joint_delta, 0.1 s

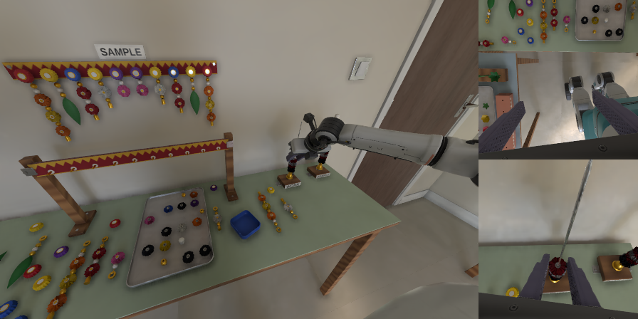R joints 96 78 -100 100 -120 57 -128, 576 -505 139, 61 -22 -76, -34 -94 0, 34. L joints 1 128 44 117 -35 103 -131, 260 267 378, 0 0 -100, 0 -100 0, 128. Torso joints 308. Head -26 33. Camera 150 -38 517, 75 -36 -55, -43 -90 0

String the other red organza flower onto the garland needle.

R499501500500500500500515 E501500
